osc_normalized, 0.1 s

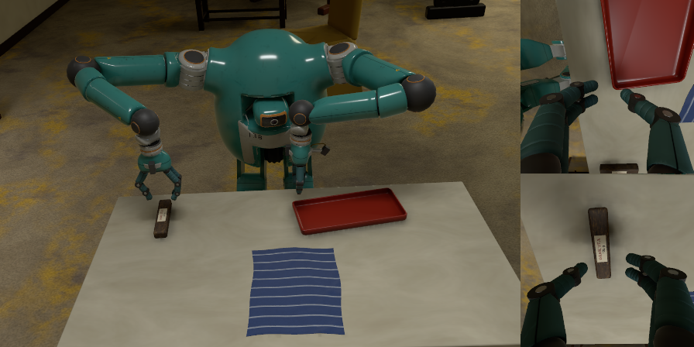R 398 -305 903, -1 1 -100, -9 100 1, 54, tips 0 -37 145, 12 34 146, -12 34 146. L 326 89 876, 0 -5 -100, 100 0 0, 32, tips 0 28 145, 12 -21 146, -12 -21 146. Base. Camera 1506 76 1721, -82 -7 -56, -4 100 -6

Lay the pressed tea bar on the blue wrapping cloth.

[0.000, -0.018, -0.066, 0.000, 0.000, 0.000, 0.10, 0.000, 0.000, 0.000, 0.000, 0.000, 0.000, 0.000, 0.000, 0.000, 0.000, 0.002, -0.003, 0.004, -0.001, 0.007, 0.69, 0.000, -0.050, -0.013, 0.000, 0.039, -0.005, 0.000, 0.039, -0.005, 0.000, 0.000, 0.000]
